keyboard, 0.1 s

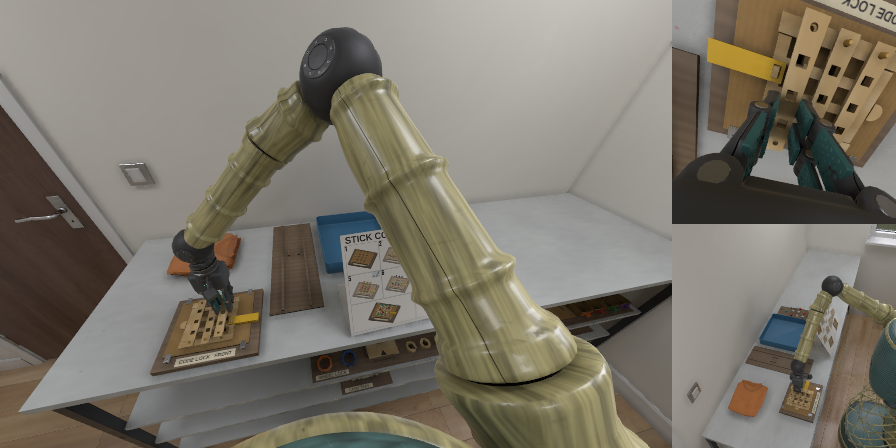R -338 590 401, 1 100 0, -98 1 -19, 21. Base. Camera 1500, 0 60 80, 100 0 0

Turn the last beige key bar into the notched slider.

> f1 x21
